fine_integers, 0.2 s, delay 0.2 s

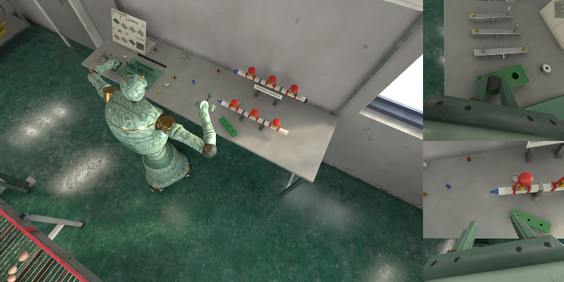R 390 -350 1106, 60 10 -79, 17 -99 0, 72. L 445 756 890, 26 63 -73, 92 -39 0, 26. Base. Camera -371 -851 2437, 35 23 -91, 51 -86 -2
38952,-34964,110592,-29133,-2516,-9957,7161,44467,75620,88976,-21658,-14417,-8473,2618,0,0,0

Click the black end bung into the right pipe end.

38949,-34985,110588,-29132,-2515,-9963,7161,44571,74989,94145,-21930,-13786,-8141,1807,-3,16,5
